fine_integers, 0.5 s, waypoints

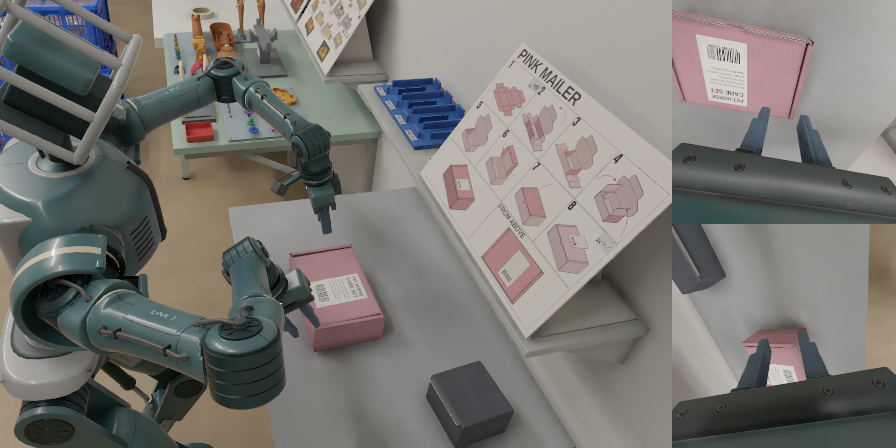R 391 -171 153, 48 -1 -88, -88 3 -48, 34. L 495 84 178, 18 -1 -98, 4 100 -1, 34. Base. Camera 215 -849 981, 24 73 -64, 96 -26 6
39132,-17087,15259,-19055,19797,-5029,3400,49527,8411,17774,561,29636,-137,3442,0,0,0

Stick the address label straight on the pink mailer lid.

done
